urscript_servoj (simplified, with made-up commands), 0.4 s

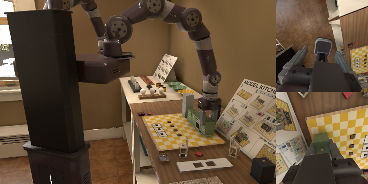R joints 63 57 39 64 0 19 87, 251 -557 79, 0 0 -100, -50 87 0, 47. L joints -13 36 19 97 0 28 13, 452 98 256, 0 0 -100, 0 -100 0, 94. Torso joints 910. Base. Camera -684 -540 493, 90 33 -28, 34 -94 -2
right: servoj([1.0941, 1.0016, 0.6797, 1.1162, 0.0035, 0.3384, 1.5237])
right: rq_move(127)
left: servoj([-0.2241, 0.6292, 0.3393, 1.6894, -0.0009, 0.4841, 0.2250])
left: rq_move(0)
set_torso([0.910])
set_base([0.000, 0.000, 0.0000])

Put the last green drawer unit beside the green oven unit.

right: servoj([1.0847, 1.0136, 0.6802, 1.1090, 0.0032, 0.3336, 1.5328])
right: rq_move(157)
set_base([0.000, 0.000, -0.0004])
